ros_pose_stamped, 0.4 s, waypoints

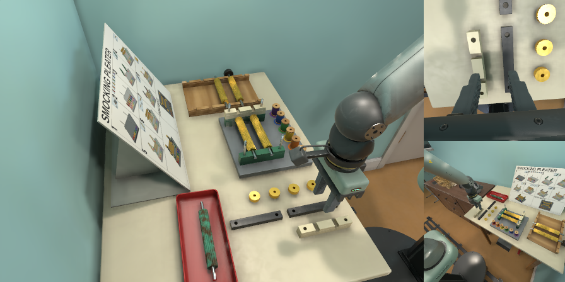R 458 -21 84, 0 0 -100, -1 -100 0, 34. Camera 761 275 612, -15 -69 -71, -98 22 -1
pose: {position: {x: 0.4584, y: -0.0214, z: 0.0840}, orientation: {x: 1.000, y: -0.003, z: 0.001, w: 0.000}}
gripper: {position: 0.0345}

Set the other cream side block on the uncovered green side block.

pose: {position: {x: 0.4532, y: 0.0064, z: 0.0719}, orientation: {x: 1.000, y: -0.003, z: 0.001, w: -0.001}}
